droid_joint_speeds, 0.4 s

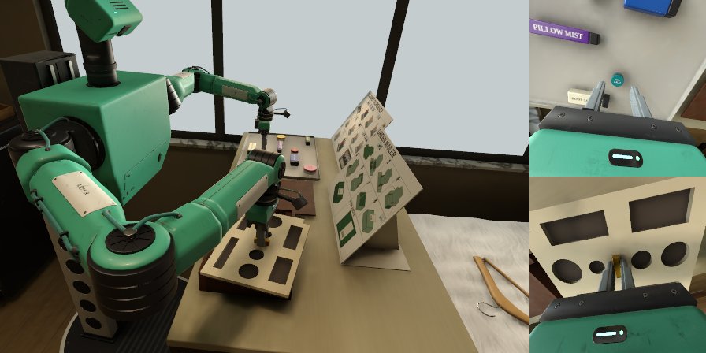R joints 91 38 -93 115 -91 87 -97, 508 -123 928, 1 0 -100, -12 -99 0, 11. L joints 116 100 -121 118 -97 87 25, 387 546 886, 0 0 -100, 11 -99 0, 45. Torso joints 588. Base. Camera 608 -749 1469, -14 86 -49, 98 19 4

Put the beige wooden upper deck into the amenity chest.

[-0.02, -0.09, 0.01, 0.13, -0.01, 0.00, -0.23, 1.00, 0.00, 0.00, 0.00, 0.00, 0.00, 0.00, 0.00, 0.60, 0.000, 0.000, 0.000, 0.000]
